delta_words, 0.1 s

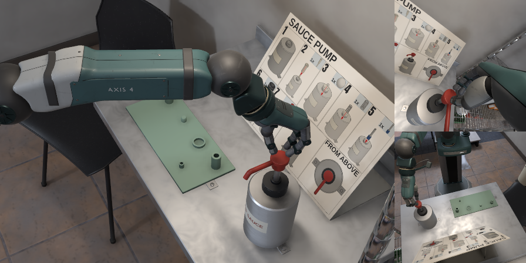R 165 794 673, 0 100 -2, 100 0 9, 13, tips 15 33 125, 24 61 126, 6 61 126. Camera 1075, 0 74 67, 100 0 0

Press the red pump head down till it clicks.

R left 1 up 2 tipaway 0 open 6t500495499i500505499m500505499
